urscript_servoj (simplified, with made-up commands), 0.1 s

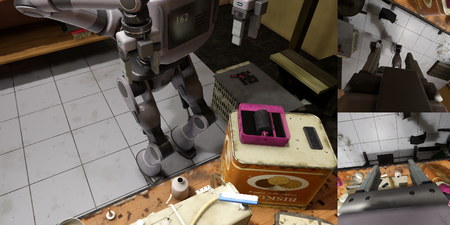R joints -1 124 24 109 -49 97 -139, 323 -363 1089, -2 2 -100, 19 98 2, 69. L joints 130 1 -99 72 -53 92 -113, 407 -34 1105, 7 -5 -100, -5 -100 4, 63. Torso joints 299. Camera 816 -703 1530, -53 47 -71, 67 75 -1
right: servoj([-0.0241, 2.1589, 0.4220, 1.9077, -0.8563, 1.6963, -2.4267])
right: rq_move(68)
left: servoj([2.2742, 0.0221, -1.7223, 1.2577, -0.9165, 1.6049, -1.9764])
left: rq_move(84)
set_torso([0.299])

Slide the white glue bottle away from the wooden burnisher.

right: servoj([-0.1004, 2.2150, 0.3742, 1.8237, -0.8195, 1.6255, -2.2108])
left: servoj([2.2498, 0.0449, -1.7159, 1.3735, -1.0221, 1.4280, -1.9884])
